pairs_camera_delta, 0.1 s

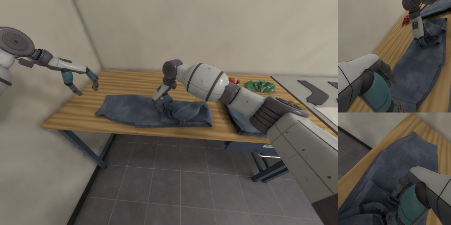R -22 -26 711, 31 69 65, -95 17 28, 41, tips 22 27 153, 30 89 154, 6 88 154. L -420 -118 576, -1 71 70, -71 49 -51, 50, tips 22 -22 153, 30 -93 155, 5 -93 155. Base. Head 5 45. Camera 1325, 0 -71 -71

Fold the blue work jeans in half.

R: position x=-3 y=-1 z=+0 rotation rx=+0.5 ry=-1.4 rz=+1.4 grip=-1 thumb thumb_x=+0 thumb_y=+0 thumb_z=+0 index index_x=+0 index_y=+1 index_z=+1 middle middle_x=+0 middle_y=+1 middle_z=+1 | L: position x=+0 y=+0 z=+0 grip=-1 thumb thumb_x=+0 thumb_y=+0 thumb_z=-1 index index_x=+0 index_y=-1 index_z=+0 | base forward=+0 left=+0 turn_left=+0.0
